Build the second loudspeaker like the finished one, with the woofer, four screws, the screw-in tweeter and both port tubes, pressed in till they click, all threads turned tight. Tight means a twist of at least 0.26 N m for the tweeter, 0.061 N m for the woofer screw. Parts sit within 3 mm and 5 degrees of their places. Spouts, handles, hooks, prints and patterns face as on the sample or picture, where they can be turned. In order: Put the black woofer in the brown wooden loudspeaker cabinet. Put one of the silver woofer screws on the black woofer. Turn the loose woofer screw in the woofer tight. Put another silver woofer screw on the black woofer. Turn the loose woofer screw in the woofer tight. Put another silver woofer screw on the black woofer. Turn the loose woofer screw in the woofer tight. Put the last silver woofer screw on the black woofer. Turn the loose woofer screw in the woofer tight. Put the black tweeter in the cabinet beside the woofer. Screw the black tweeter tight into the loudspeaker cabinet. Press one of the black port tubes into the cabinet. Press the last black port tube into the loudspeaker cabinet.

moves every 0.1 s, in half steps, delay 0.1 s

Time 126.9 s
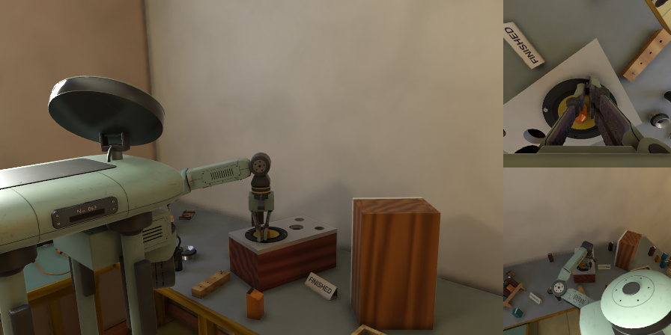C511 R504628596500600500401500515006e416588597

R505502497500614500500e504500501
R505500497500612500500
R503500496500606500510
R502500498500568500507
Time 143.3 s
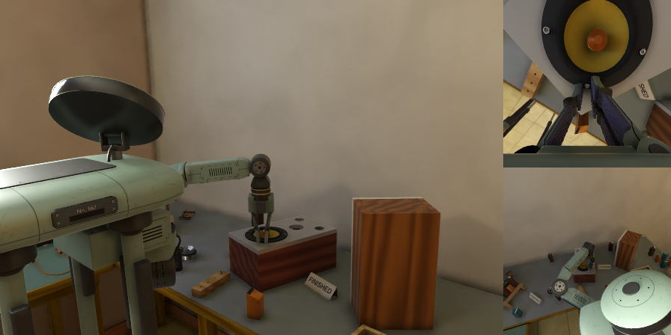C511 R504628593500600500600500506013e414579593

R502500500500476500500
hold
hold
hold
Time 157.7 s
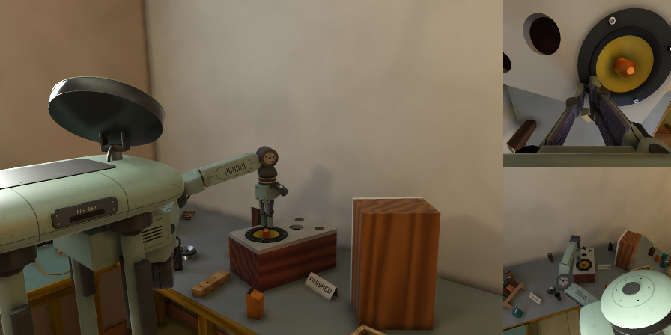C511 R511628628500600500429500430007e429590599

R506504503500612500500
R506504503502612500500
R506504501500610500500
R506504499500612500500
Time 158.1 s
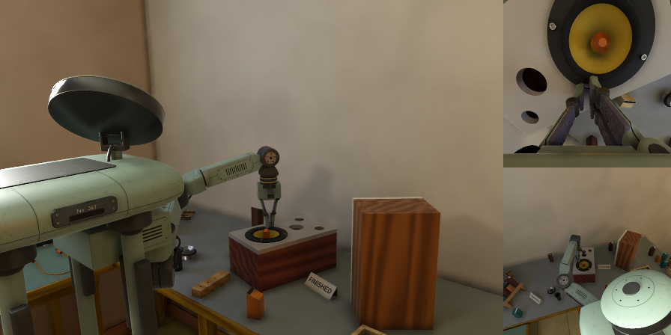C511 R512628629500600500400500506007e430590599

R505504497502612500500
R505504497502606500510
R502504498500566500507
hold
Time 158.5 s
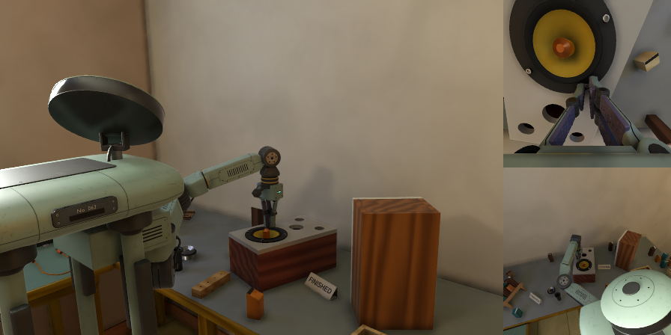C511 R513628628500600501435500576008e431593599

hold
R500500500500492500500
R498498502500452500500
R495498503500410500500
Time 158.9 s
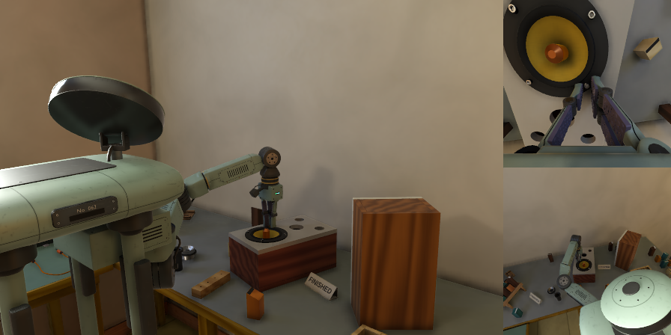C511 R513628628500600500442500582014e431593600

R495498505500390500500
R495498503500386500500
R494500501500384500500
R494500499500386500500
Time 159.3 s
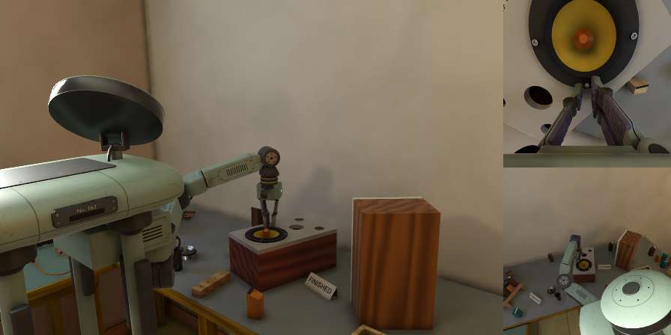C511 R512628629500600500402500519014e430591599

R494498497500384500500
R494500497500384500500e490474490
R494500497500386500500
R497500495500386498500
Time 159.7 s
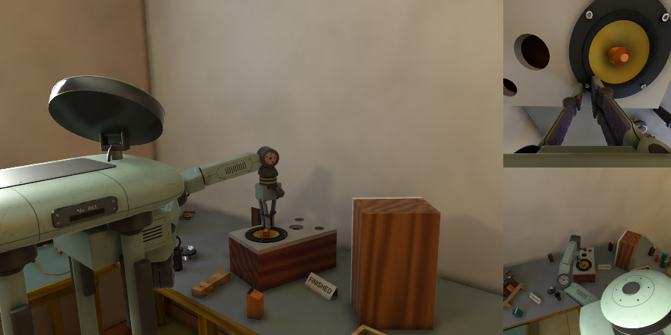C511 R511628629499600500422500438014e428586597

R497500493500388498500
R497500493500386500500
R499498494500386500500
R503500494500386500500
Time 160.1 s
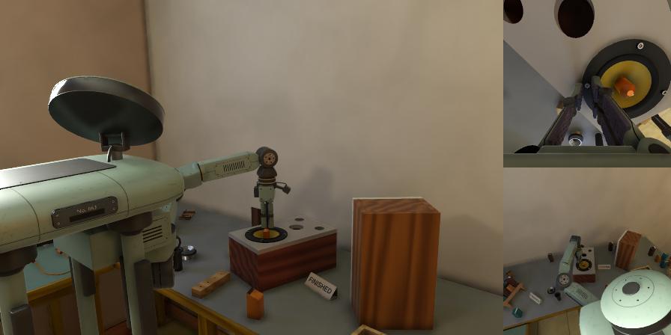C511 R510628627500600500497500400014e427581596

R503500494500386500500e500500500
R505500495500386498500
R505502497500388498500e502500500
R505500497500384500500e504506503
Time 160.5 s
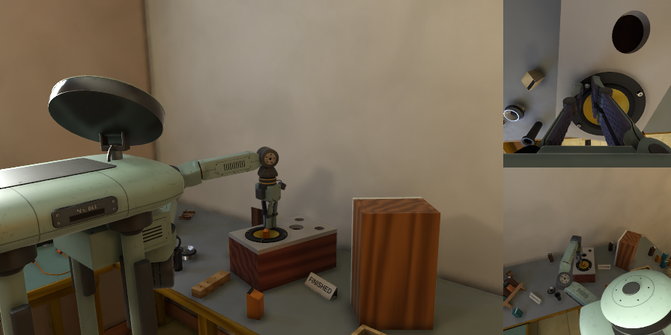C511 R511628626500600500574500432014e427579595

R507500497498384500500
R506500499498388500500e506502501
R506500501500384500500e506504501
R506500503500386500500
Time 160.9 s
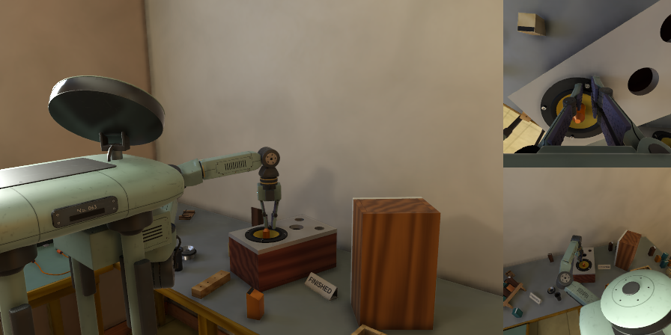C511 R512628626500600500599500512014e428580595

R506500503500384500500e506502501
R505498505500386500500
R505502507500384500500
R503500505500392500486
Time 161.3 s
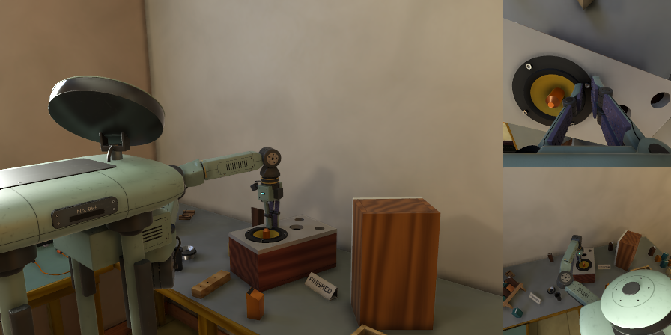C511 R513628627500600500555500583014e429579595

R500498502500434500500e501492496
hold
hold
hold
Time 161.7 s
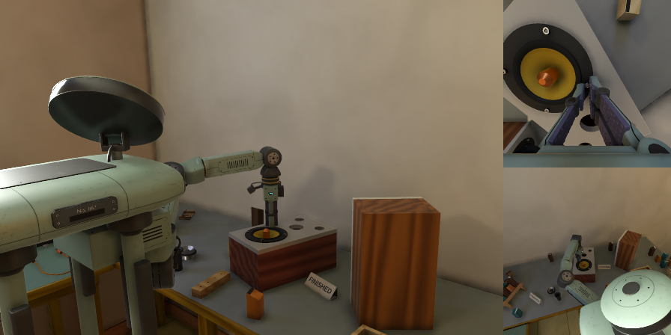C511 R513628627500600500507500600007e430577594

R500502500500500500500
hold
hold
hold
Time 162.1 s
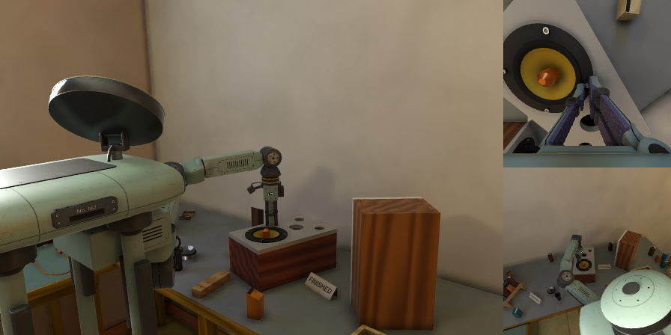C511 R513628627500600500507500600006e430577594

hold
R498502498500548500500
R497502495500596500500
R497502495500612500500
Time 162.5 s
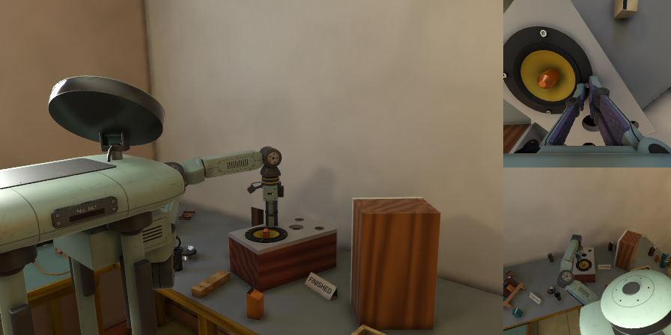C511 R513628627500600500521500598006e430578594

R495502495500612500500
R494502497500614500500
R494502499500614500500
R494502499500616500500
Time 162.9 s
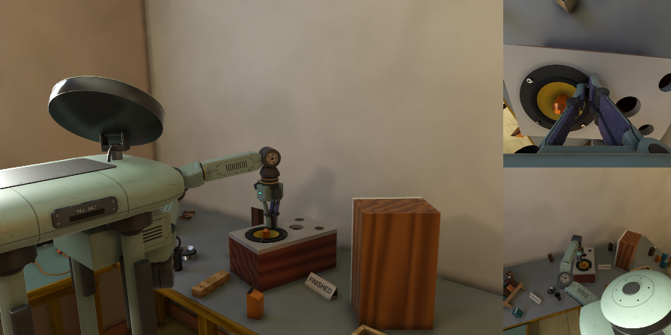C511 R512628626500600500587500549006e428582596

R494502501500612500500
R493502503500614500500
R493502503500614500500
R495502505500614500500
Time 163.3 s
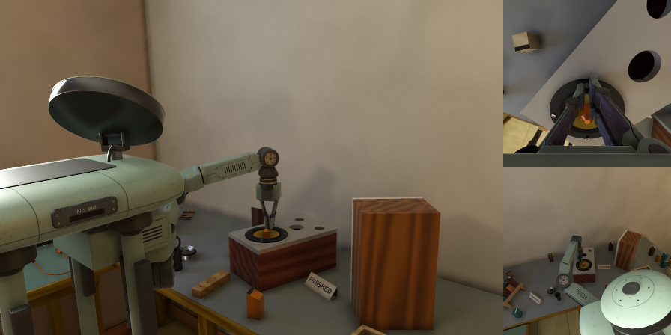C511 R511628626500600500594500465006e428586597

R495502505502614500500
R497502508502612500500e500506502
R499502508500614500500e500494498
R499502508500612500500e502500500
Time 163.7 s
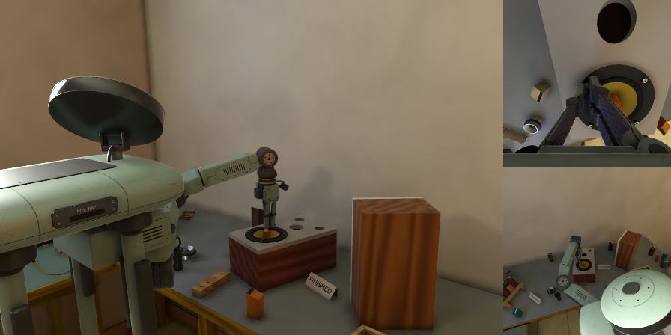C511 R510628627500600500534500406006e427589598

R501502508500614500500e507516505
R503502507500614500500e506500501
R503502507502614500500
R505502505502614500500e504498499
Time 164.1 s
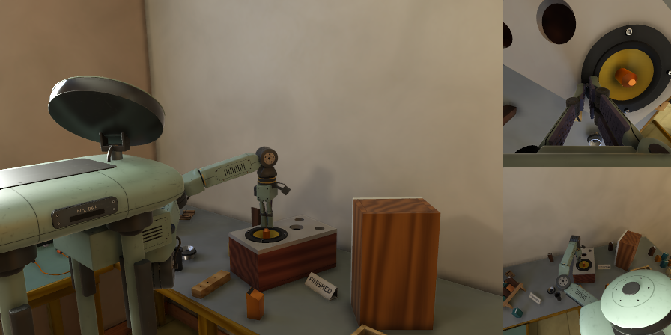C511 R510628628500600499451499413006e428590599

R505502505500614500500
R506502503500616500500e508502501
R506502501500616500500e506494499
R506502499502616500500
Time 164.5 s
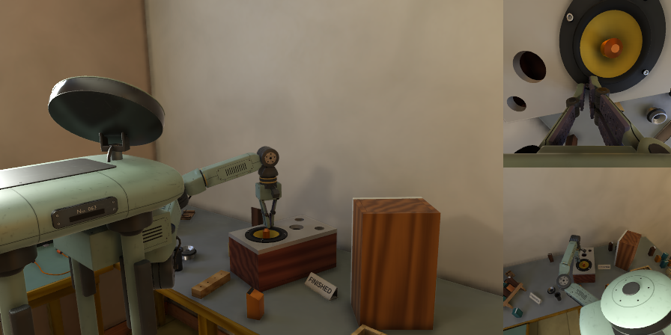C511 R511628629500600500402500480006e429590599

R506502499502616500500
R505502497500612500500
R505502497500608500510
R502502498500568500507
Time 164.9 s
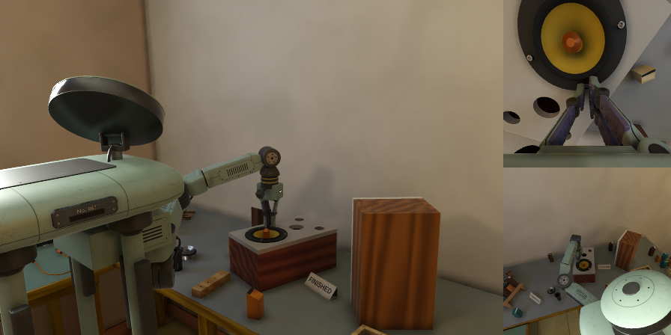C511 R513628629500600500421500561006e431591599

hold
hold
R500500500500492500500
R498498502500452500500
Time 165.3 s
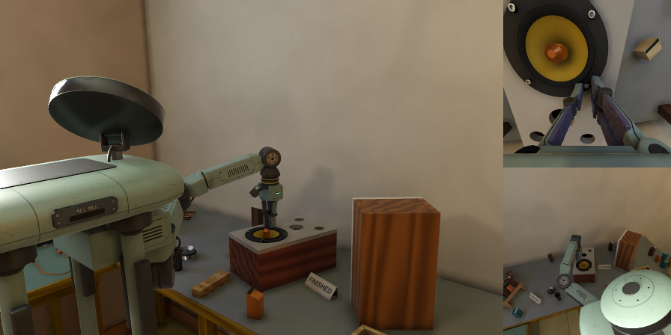C511 R513628629500600500443500582013e431592599

R495498503500408500500
R495500503500388500500
R496500501500388500500
R494500501500386500500
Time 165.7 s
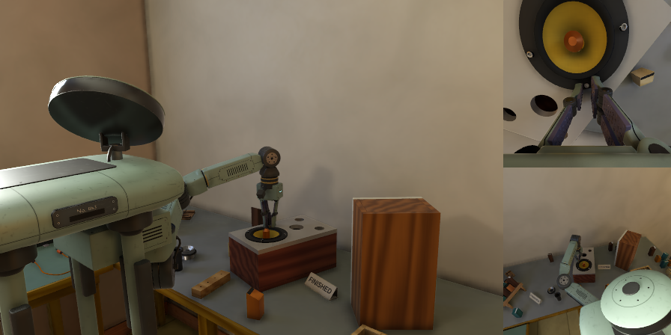C511 R512628629500600500408500538013e430590599

R494500499500384500500
R494500499500384500500
R494498497500386500500
R495500495500386498500
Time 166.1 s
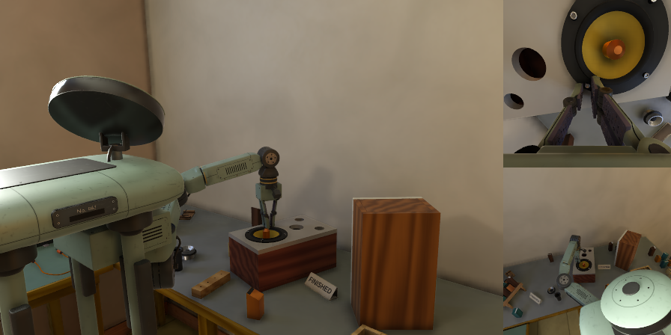C511 R511628629499600500411500455013e429587598

R495500495500384498500e490474490
R497500493500384500500
R499500494500388500500
R501500494500384500500
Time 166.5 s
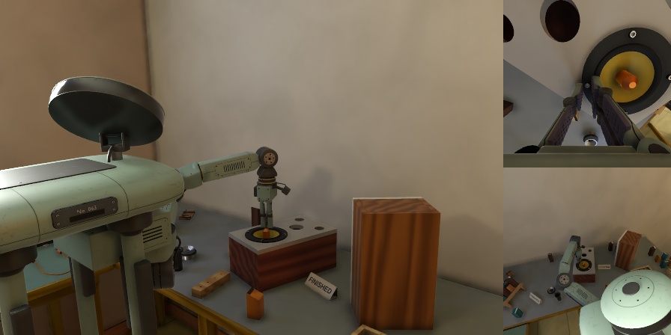C511 R510628628500600500476500403013e427582596

R501498494500388500500e498494498
R503500494500388500500
R503502496500384500500e500504502
R505500497500386498500e501508504
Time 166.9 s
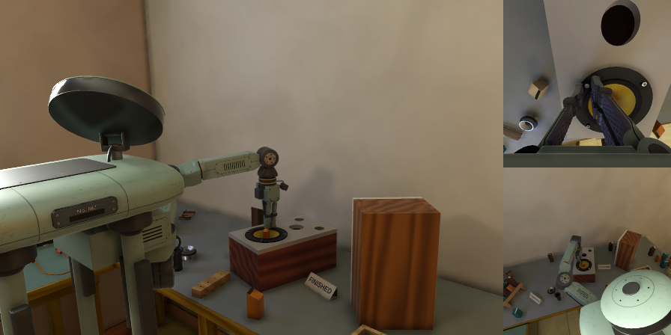C511 R510628627500600500559500419013e427579594

R507500497500388498500
R507500497500386500500e506504501
R506500499500386500500
R506500501500386500500e507494497
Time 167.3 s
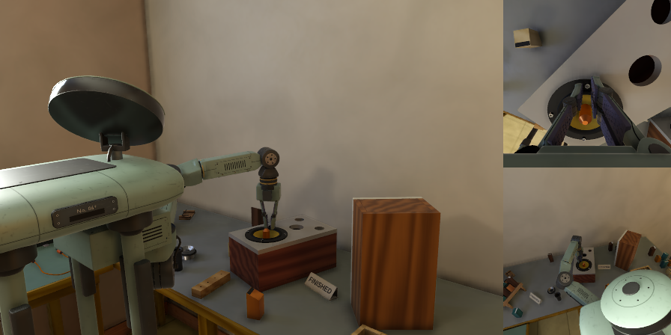C511 R511628626500600500600500492013e428580595

R506498503500386500500e508506503
R506500503500386500500
R505502505500388500500
R503500505500386500500
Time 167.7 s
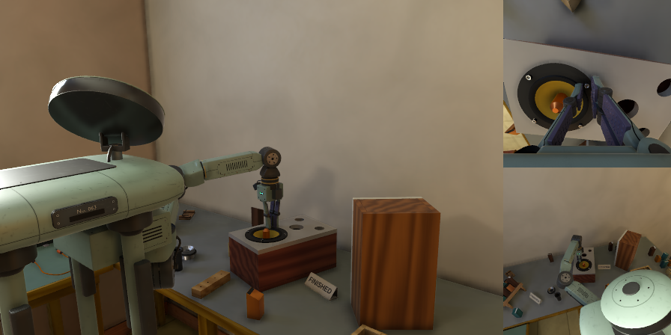C511 R513628626500600500570500571013e429579595

R501498504500392500487
R501500504500434498500
hold
R498500502500498500500
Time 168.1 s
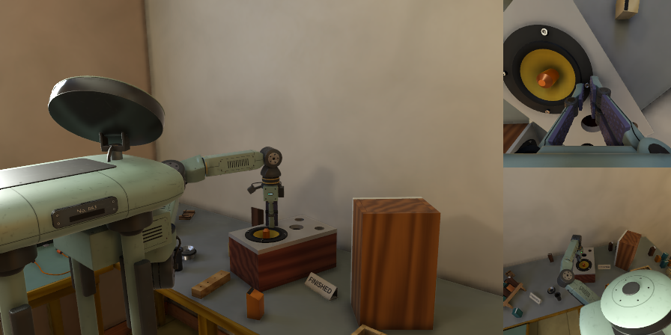C511 R513628627500600500507500600008e430575593

hold
hold
hold
hold
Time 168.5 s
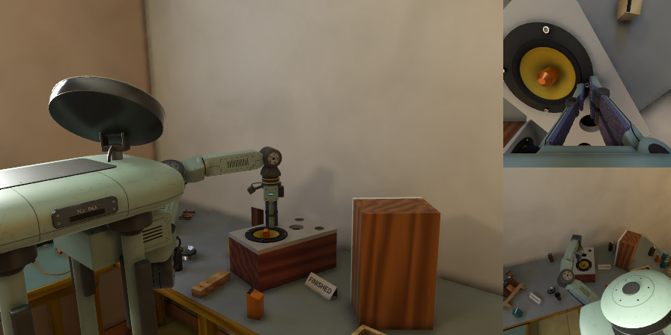C511 R513628627500600500506500600007e430575593

hold
hold
R498500498500548500500
R497500495500596500500
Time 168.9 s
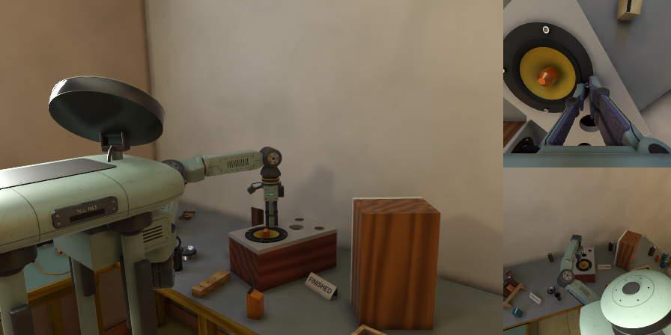C511 R513628627500600500506500600007e430575593

R497502495500614500500
R495502495500614500500
R494502497500612500500
R494502499500614500500
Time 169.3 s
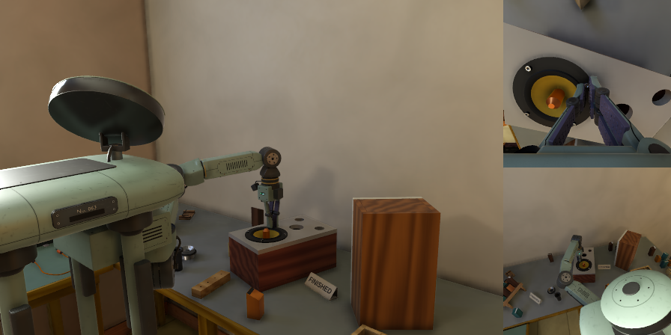C511 R513628626501600500575500567006e429579595

R494502501500612500500
R494502501500612500500
R493502503500612500500
R493502505500614500500
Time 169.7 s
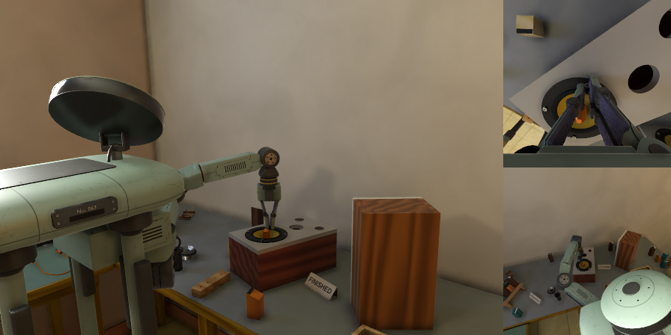C511 R511628626500600499599500487006e428584597

R495502505502616500500
R497502506502612500500e501524508
R497502508500612500500
R499502508500614500500e500502500
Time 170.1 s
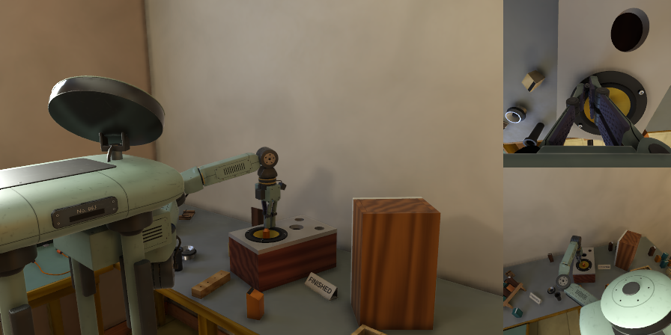C511 R510628626500600500555500417006e427589598

R501502508500614500500e501492496
R501502508500614500500
R503502507500616500500
R503502507500616500500e506508503
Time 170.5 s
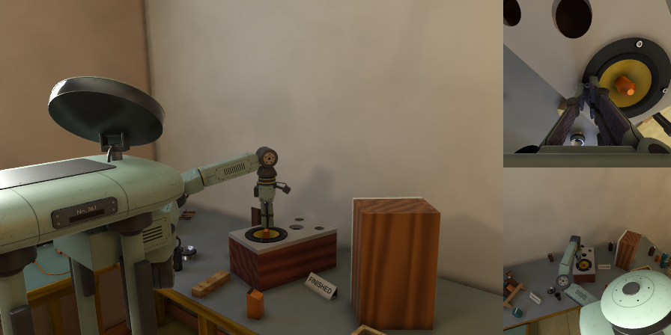C511 R510628628500600499473499404006e428589598

R505502505500614500500e501490496
R506502503502612500500
R506502503500612500500
R506502501500612500500
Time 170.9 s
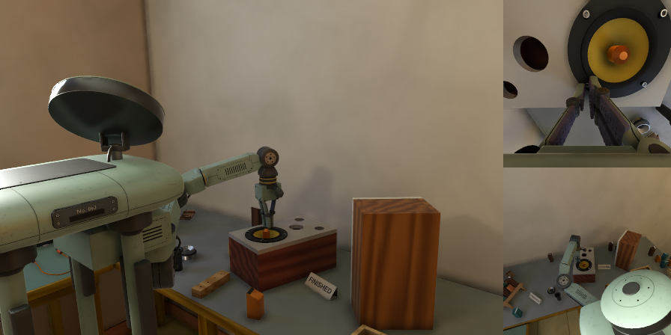C511 R511628629500600500409500459006e429589598

R506502499500612500500e504494499
R506502499500616500500
R505502497500616500500
R505502497500604500510
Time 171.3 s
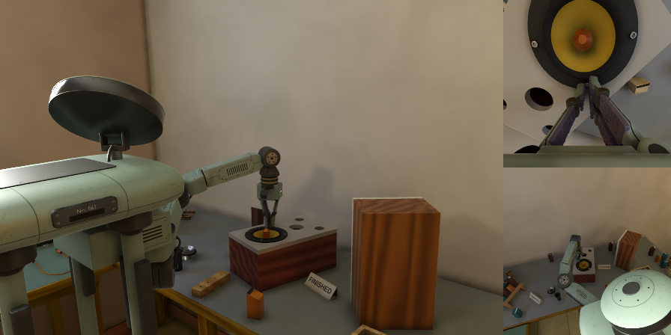C511 R512628629500600500410500543006e431590599

R503502496500566500507
R500502500500526500500
R500502500
R500500500500492500500
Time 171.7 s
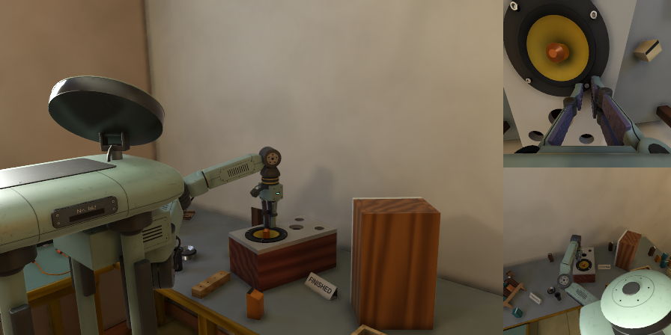C511 R513628629500600500442500581013e431592599

R498500500500450500500
R495500503500408500500e493482495
R495498503500390500500
R495498503500386500500
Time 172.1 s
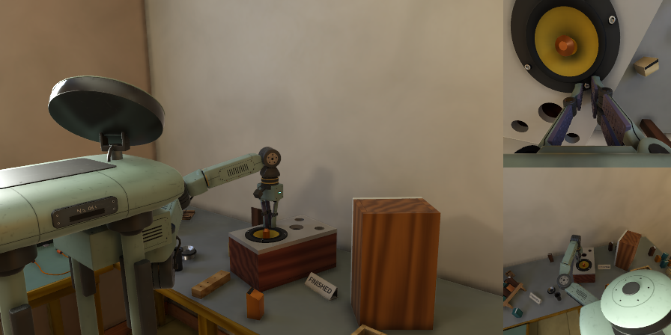C511 R512628629500600500417500556013e430590599

R494500501500384500500
R492500499500384500500
R494500497500386500500
R494500497500388500500
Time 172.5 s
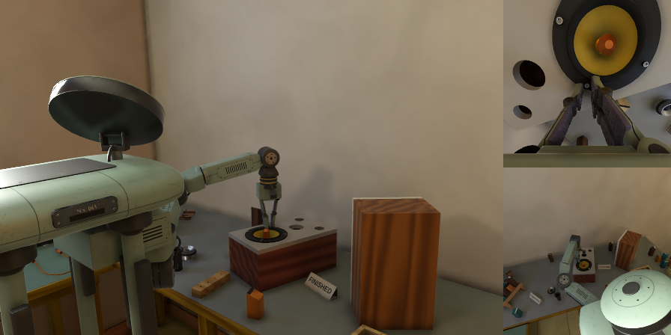C511 R511628629500600500404500473013e429586597

R494500497500386500500
R497500495500384500500
R499500494500384500500
R499500494500386500500
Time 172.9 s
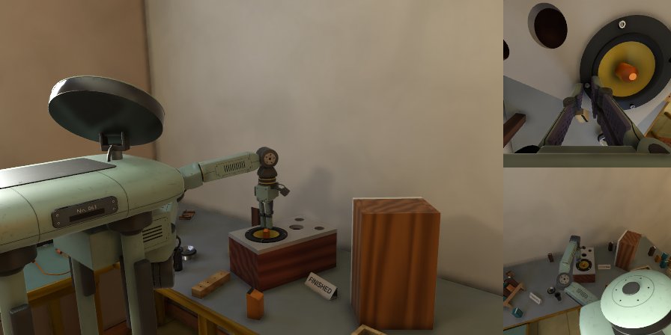C511 R510628628500600500458500409013e427582596

R499500494500386500500e496494497
R501500494500386500500
R503500494500388500500e500504502
R505500495500386500500e502506502
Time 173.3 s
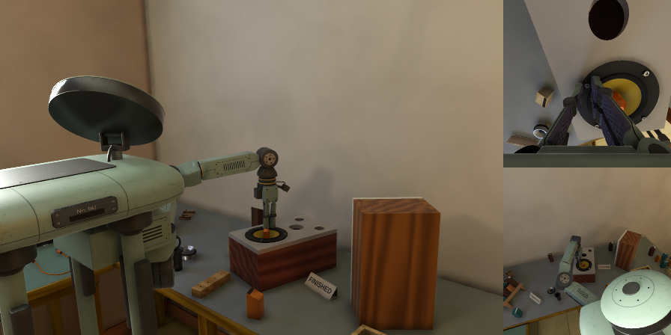C511 R510628627500600499542500409013e427579595

R505500497500386500500
R505500497500384500500e504502501
R506500499500388500500
R508500501500388500500e506502501
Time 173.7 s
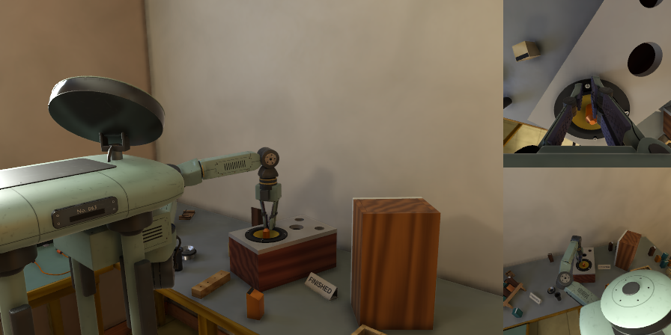C511 R511628626500600500596500474013e427580595

R506500501500388500500e506504503
R506500501500386500500
R506500503500384500500e506498499
R505500505500384500500e506506503
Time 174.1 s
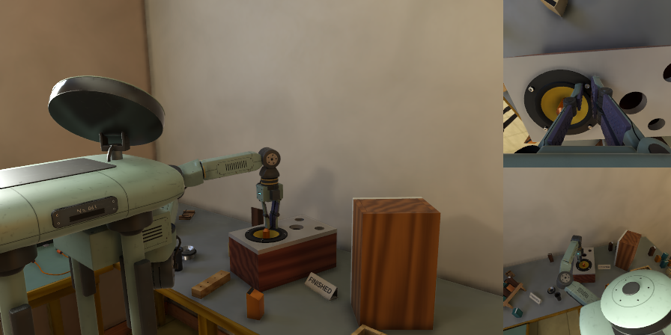C511 R512628626500600500583500555014e428579595

R503502507500386500500
R501500506500396500487
R499498504500432500500
hold
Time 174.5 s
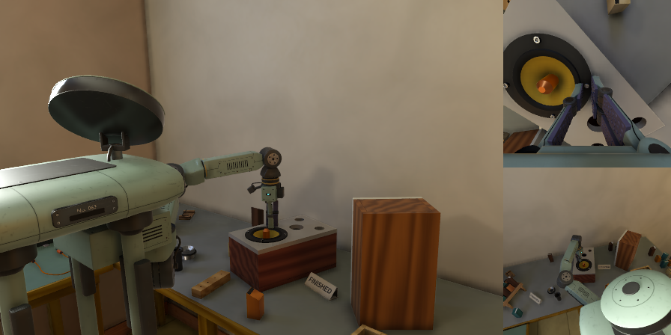C511 R513628627500600500515500599013e430578594

hold
hold
hold
hold
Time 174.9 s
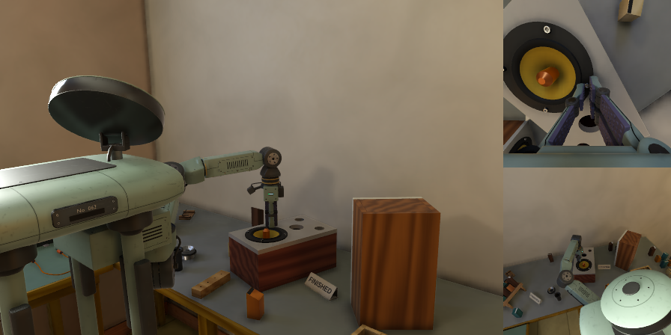C511 R513628627500600500504500600007e430577594

hold
hold
hold
R500500498500548500500
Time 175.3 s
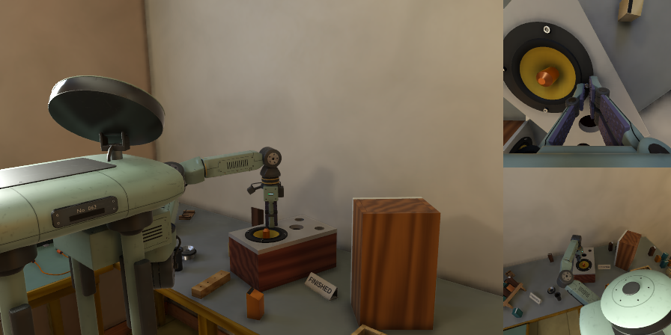C511 R513628627500600500504500600007e430577594

R499500496500596500500
R497500495500614500500
R497500495500614500500
R494500497500612500500
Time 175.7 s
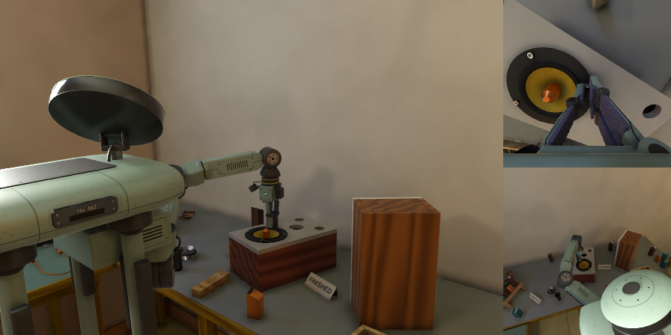C511 R513628626500600500558500582007e429580595

R494500497500616500500
R494500499500616500500e494528509
R494500499500614500500
R494500501500614500500
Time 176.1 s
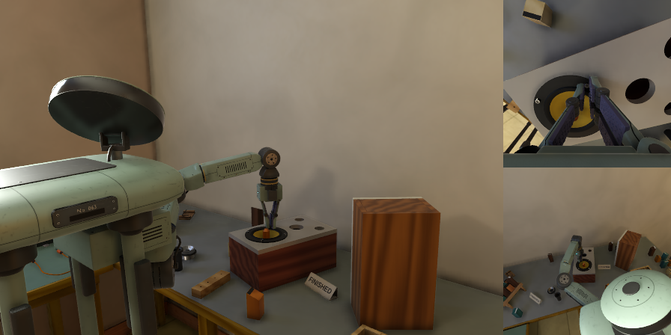C511 R512628626500600500600500509007e428585597

R493500503500616500500
R495500503500612500500
R495500505500616500500
R495502505500614500500e498500500
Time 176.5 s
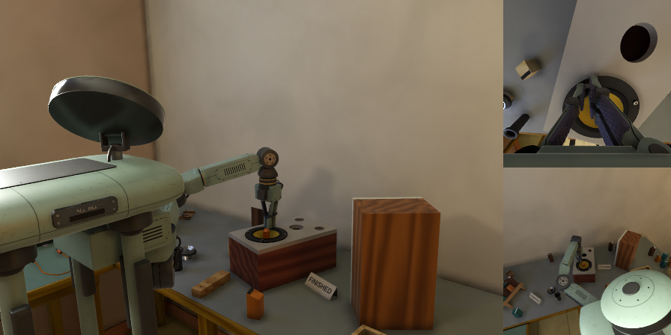C511 R511628626500600500572500430006e428589598

R497502506500616500500
R499502506500614500500
R499500506500614500500
R501502506502614500500e502490498
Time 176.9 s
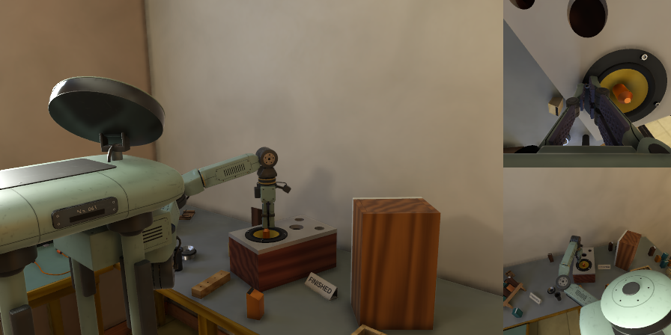C511 R510628627500600500493500400006e428591599

R501502506502614500500e503482496
R503502507500614500500
R505502505500614502500
R506502503502616500500e506496499
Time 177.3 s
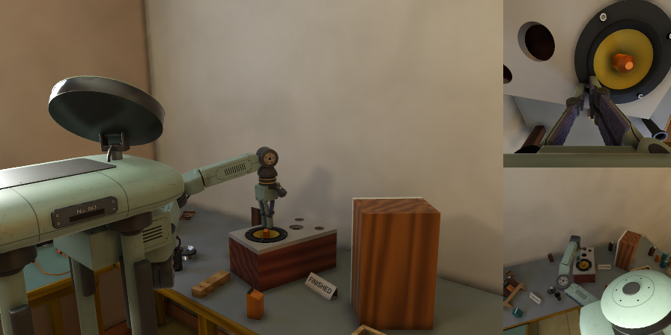C511 R511628629500600500420500440006e428590599

R506502503502614500500e503488496
R506502501500612500500
R506502501500616500500
R506502499500614500500
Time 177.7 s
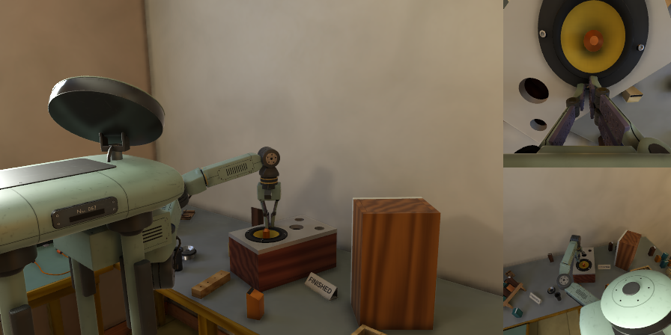C511 R512628629500600500403500523006e430590599

R504502499500606500510
R502502498500566500507
R502502500
R502502500500504500500
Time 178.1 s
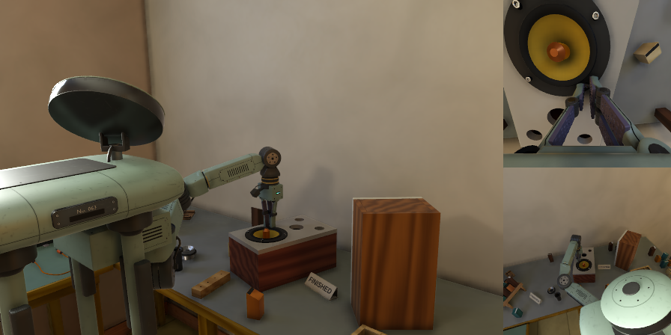C511 R513628629500600500441500581011e431592599

R500500500500492500500
R498500500500454500500
R497500504500414500500
R495500503500398500500
